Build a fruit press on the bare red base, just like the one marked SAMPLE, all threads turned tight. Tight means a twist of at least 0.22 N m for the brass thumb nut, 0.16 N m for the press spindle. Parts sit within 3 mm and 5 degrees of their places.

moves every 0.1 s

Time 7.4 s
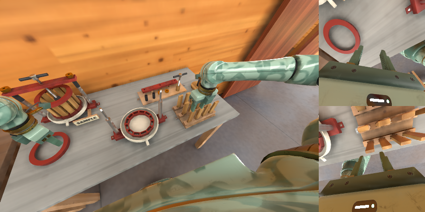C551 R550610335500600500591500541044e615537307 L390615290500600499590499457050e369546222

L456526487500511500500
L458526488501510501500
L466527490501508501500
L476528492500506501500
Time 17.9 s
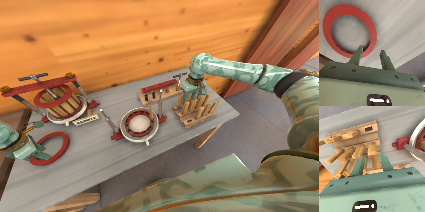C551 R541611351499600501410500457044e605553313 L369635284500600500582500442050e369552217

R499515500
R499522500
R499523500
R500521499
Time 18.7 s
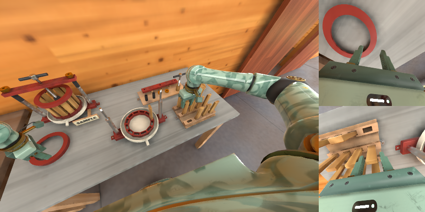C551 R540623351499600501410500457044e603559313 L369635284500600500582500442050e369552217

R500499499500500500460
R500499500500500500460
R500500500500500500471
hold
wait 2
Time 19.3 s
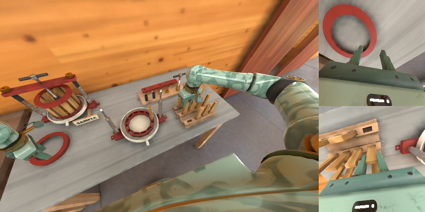C551 R540623351499600501410500457029e603559313 L369635284500600500582500442050e369552217

R500489499
R500477499
R500468500500501500500
R498463499
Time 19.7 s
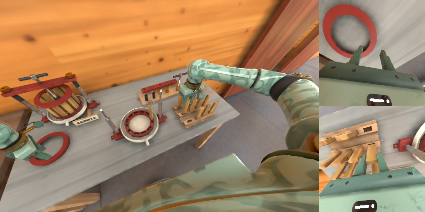C551 R540615351499600501409500458029e604555314 L369635284500600500582500442050e369552217

R492461495500504500500
R485461491499507500500
R475462485499511500500
R468461482499514500500
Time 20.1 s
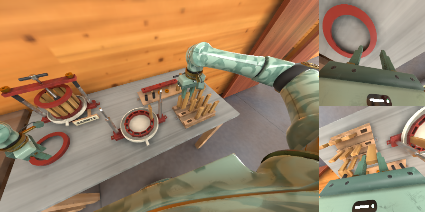C551 R534599347499600501406500467029e601548317 L369635284500600500582500442050e369552217

R465461480500516499500
R464460479500517500500
R463462479499517500500
R462466478499519500500
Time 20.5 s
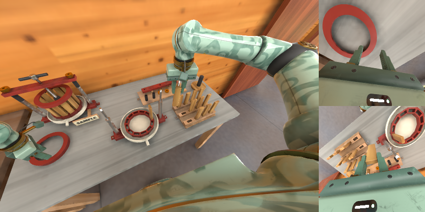C551 R520582338500600502400500490029e591537323 L369635284500600500582500442050e369552217

R457476478499523500500
R452485479500527500500
R448492483500529500500
R445495487500530501500
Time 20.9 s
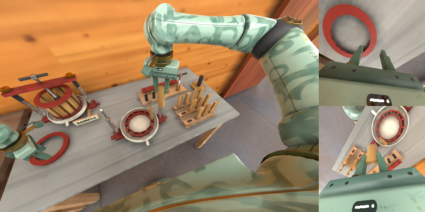C551 R501575329502600502404501528029e573526327 L369635284500600500582500442050e369552217

R444497490500530501500
R445498490500530501500
R445498490501530501500
R445498490501530501500
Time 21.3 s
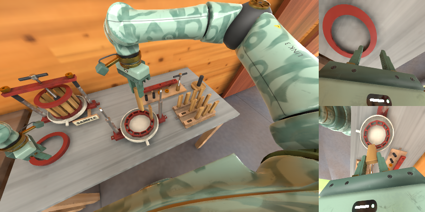C551 R478575325502600501425501566029e550519326 L369635284500600500582500442050e369552217

R446501491501529501500
R451507492500526501500
R466521494500519501500
R482533497501510502500
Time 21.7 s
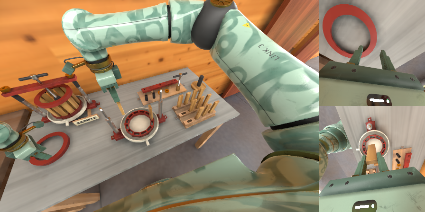C551 R458578321502600501454500589029e530519321 L369635284500600500582500442050e370552217

R494540500501504502500
R499542500500501501500
R501542500
R501539500
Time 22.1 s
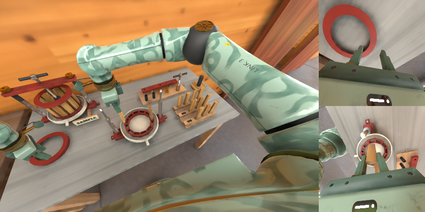C551 R456596321501600501457499590029e528529322 L369635284500600500582500442050e369552217

R501531500
R500522499
R500512499
hold
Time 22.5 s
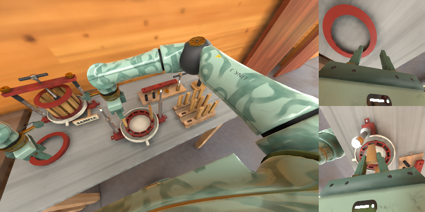C551 R456606321501600501457499590029e527536322 L369635284500600500582500442050e369552217

hold
hold
R501504500
R500509500
R500512500
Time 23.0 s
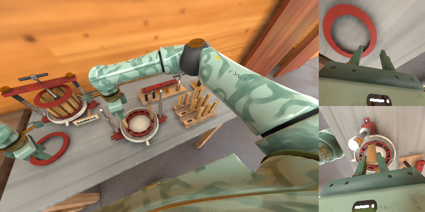C551 R456608321501600501457499590029e527537322 L369635284500600500582500442050e369552217

R500512500
R500511500
R500511500
R500512500
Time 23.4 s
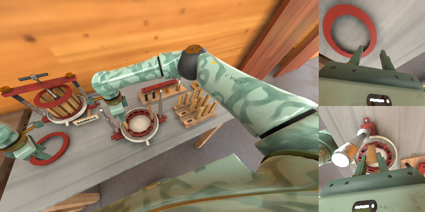C551 R456613321501600501457499590029e526541322 L369635284500600500582500442050e369552217

R500511500
R500506500
hold
hold
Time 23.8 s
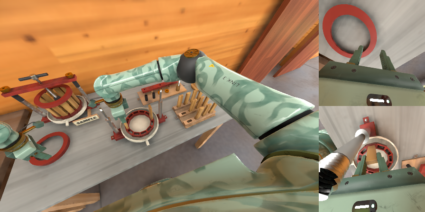C551 R456616321501600501457499590029e526543321 L369635284500600500582500442050e369552217

R500500500500500500515
hold
hold
hold
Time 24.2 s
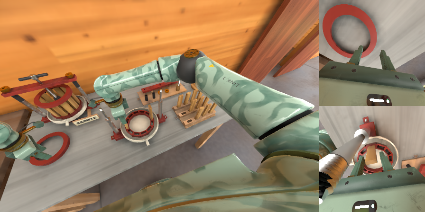C551 R456616321501600501457500590044e526543321 L369635284500600500582500442050e370552217

R501493499
R501483500
R501471501
R502460501e506473502
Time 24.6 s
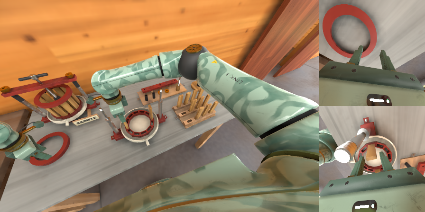C551 R456609321501600501457499590044e527539322 L369635284500600500582500442050e370552217

R511460508500500500484e513470504
R525470520e527480509
R537484530e536491512
R543494535
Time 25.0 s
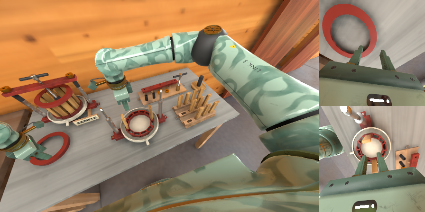C551 R465597329500600502457499590028e537530326 L369635284500600500582500442050e370552217

R544498536
R544500535
R545500536
R544500536
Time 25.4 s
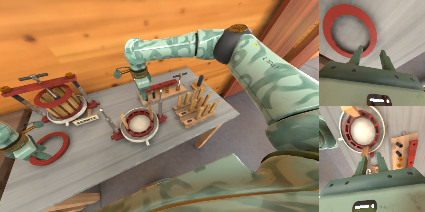C551 R483596344500600501457499590028e554531329 L369635284500600500582500442050e369552217

R546500533
R549500527
R553501518
R555502510
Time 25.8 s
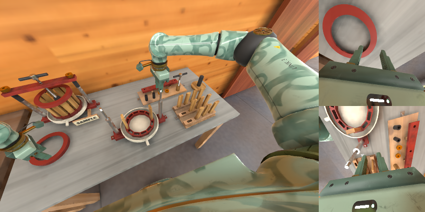C551 R503596356500600501457499590028e571533329 L369635284500600500582500442050e370552217

R554506506
R552513508e539504489
R547520511e531509490
R538524514
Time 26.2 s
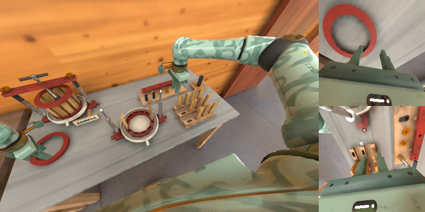C551 R524602361500600501457499590028e587536325 L369635284500600500582500442050e369552217

R529524513
R520519510
R512512506
hold
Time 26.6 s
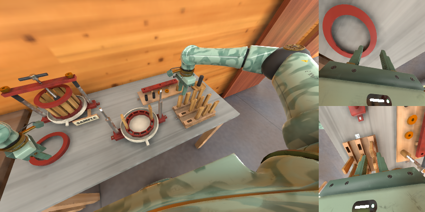C551 R534610365500600500457500590028e591541323 L369635284500600500582500442050e369552217

hold
hold
hold
hold
R499499499
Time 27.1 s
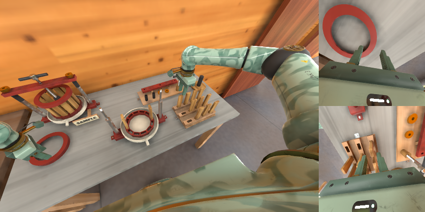C551 R534610365500600501457500590028e592541323 L369635284500600500582500442050e369552217

hold
hold
hold
R500508500
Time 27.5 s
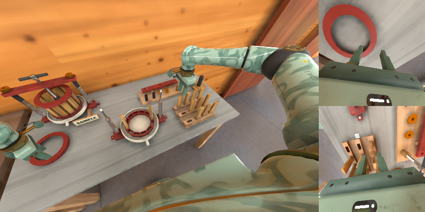C551 R533610365500600501457499590028e591541323 L369635284500600500582500442050e369552217

R500516500
R500522499
R500524499
R501521499
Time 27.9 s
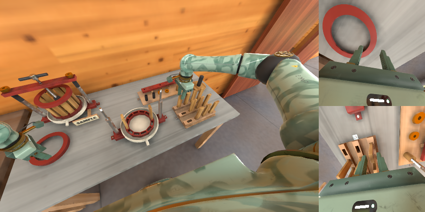C551 R533620365500600500457500590028e590545323 L369635284500600500582500442050e369552217

R500515500
R500508500
hold
hold
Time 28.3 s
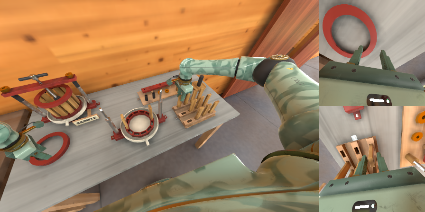C551 R533623365500600500457500590028e589547323 L369635284500600500582500442050e369552217

R500499500500500500472
hold
hold
hold
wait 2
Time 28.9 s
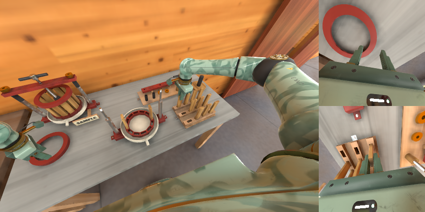C551 R533623365500600500457500590011e589547323 L369635284500600500582500442050e369552217

R500490499
R500479499
R500470499
R499465499500499500500
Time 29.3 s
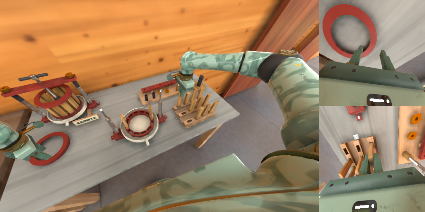C551 R533614365500600501457499590011e591544323 L369635284500600500582500442050e369552217

R494463498500498500500
R487463497500496500500e494479503
R477463494499494500500
R469463492499492500500
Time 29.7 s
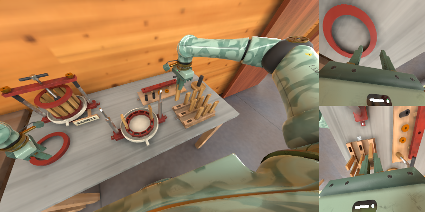C551 R526598363500600501451499587011e589536324 L369635284500600500582500442050e369552217

R465463490500490500500
R463462490500489500500
R463462490500489500500
R462464490500489500500
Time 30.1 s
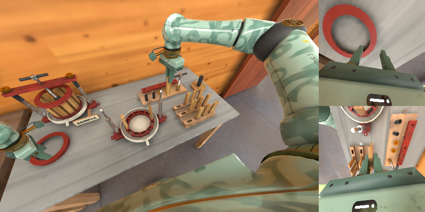C551 R511583359501600501438500578011e579528327 L369635284500600500582500442050e369552217

R458472489500486500500
R454480487500483500500
R452489483500481500500
R452494478500480500500
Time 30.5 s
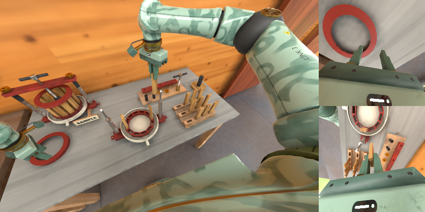C551 R492575352501600501420501560011e563524328 L369635284500600500582500442050e370552217

R452497476500480501500
R453497476501480501500
R453498476501480501500
R452498475500480500500
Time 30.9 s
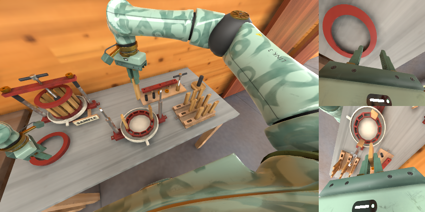C551 R472575342501600501406500534011e545525327 L369635284500600500582500442050e369552217

R453499476500480500500
R456503477500481501500
R466517482500486501500e470512490
R478533488501491501500
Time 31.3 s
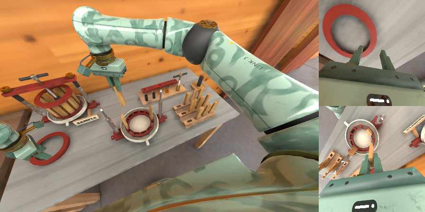C551 R456579333501600501401501510011e528527322 L369635284500600500582500442050e370552217

R490543494501496501500
R498547497
R501544497
R501540496
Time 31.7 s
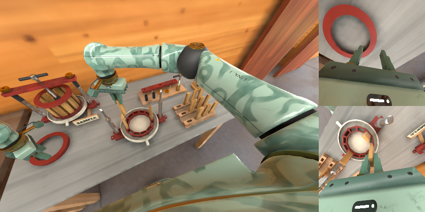C551 R454598331500600501400500508011e526539321 L369635284500600500582500442050e369552217

R500530495
R500521496
R501511497
hold
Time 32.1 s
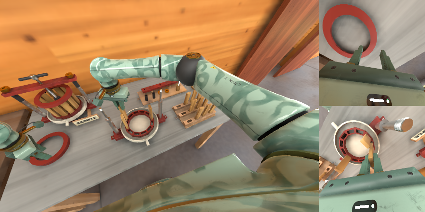C551 R454605330500600501400500508011e526545321 L369635284500600500582500442050e369552217

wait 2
R500499500
R500500500
R500504500
R500509500
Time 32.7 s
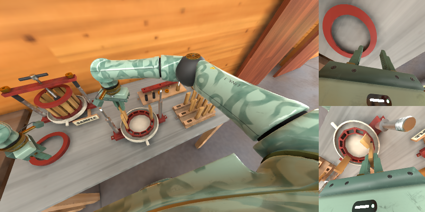C551 R453607330500600501400500508011e526546321 L369635284500600500582500442050e369552217

R500511499
R500512499
R500511500
R500511499
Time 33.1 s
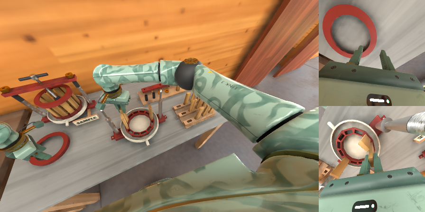C551 R453612330500600501400500508011e525549320 L369635284500600500582500442050e369552217

R500512499
R500511500
R500506500
hold
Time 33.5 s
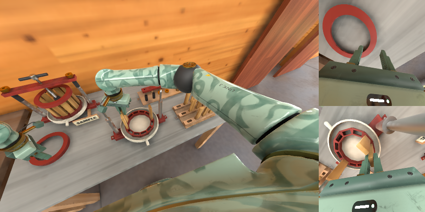C551 R453615330500600501400500508011e525551320 L369635284500600500582500442050e369552217

hold
R500500500500500500517
hold
hold
hold
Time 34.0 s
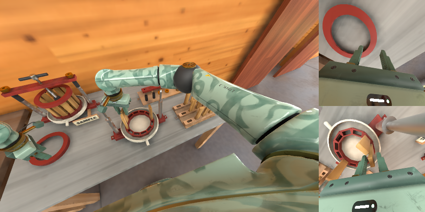C551 R453615330500600501400500508028e525552319 L369635284500600500582500442050e370552217

R501494500
R501484499
R501473499
R501463499e503475504
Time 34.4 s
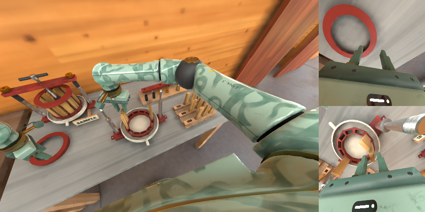C551 R453608330500600501400500508028e526548321 L369635284500600500582500442050e369552217

R510461500500503500500e512472508
R527468499500507500500e529475513
R542481499499511500500
R551491499499514500500
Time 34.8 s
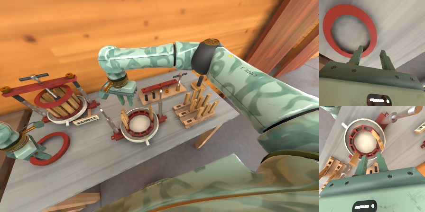C551 R466597330500600502402499520028e536538326 L369635284500600500582500442050e369552217

R554499498499515499500
R555500498499515499500
R556500498499515499500
R555501498499515499500
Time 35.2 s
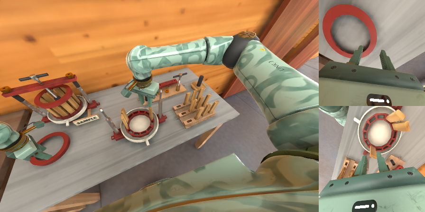C551 R489597330500600502409499541028e559535329 L369635284500600500582500442050e370552217

R554501499499515499500
R554501502499515499500
R554501505499515500500
R554501508499515500500
